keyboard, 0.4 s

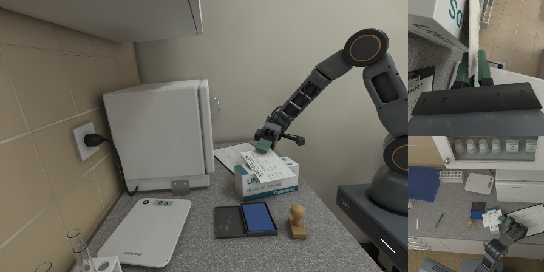R 166 269 626, -56 25 -79, 8 -93 -35, 10. Camera 1292, -3 31 95, 100 9 0

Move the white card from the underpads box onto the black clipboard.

> r15 x10
